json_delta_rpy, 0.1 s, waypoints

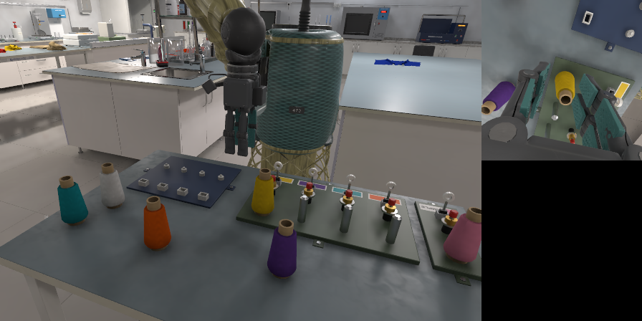R 741 -146 202, 0 1 -100, -98 21 0, 44. Camera 1363 -63 455, -90 -12 -43, -14 99 3

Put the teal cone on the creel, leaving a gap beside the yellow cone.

{"arm": {"position": {"x": 22.3, "y": -97.4, "z": -5.5}, "rotation": {"roll": -0.2, "pitch": 0.1, "yaw": 0.8}}}
